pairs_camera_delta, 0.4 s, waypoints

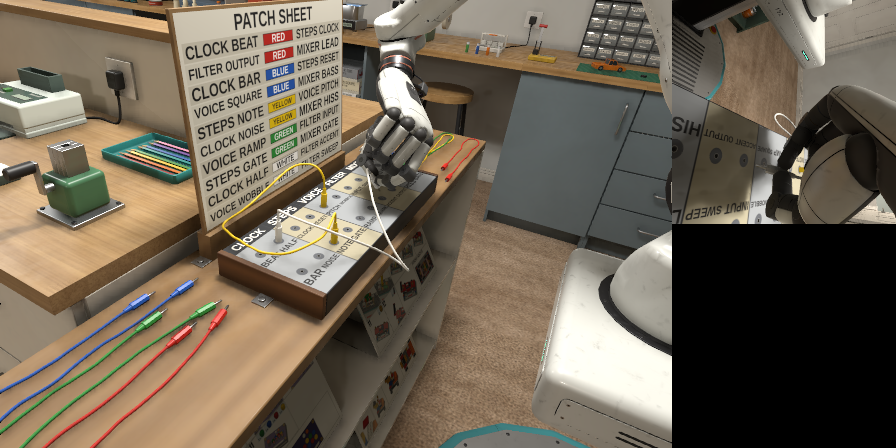R 64 -73 795, -53 83 17, 50 47 -72, 0, tips 24 51 155, 27 76 157, 9 63 90, -14 61 80, -31 59 73. Base. Camera 421, 6 -86 -51

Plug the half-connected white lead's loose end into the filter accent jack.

position x=-1 y=+14 z=+6 rotation rx=+0.0 ry=+0.0 rz=+0.0 grip=+1 thumb thumb_x=+1 thumb_y=+5 thumb_z=-3 index index_x=+1 index_y=-5 index_z=-3 middle middle_x=+0 middle_y=+0 middle_z=+0 ring ring_x=+0 ring_y=+0 ring_z=-1 little little_x=+1 little_y=+0 little_z=+1
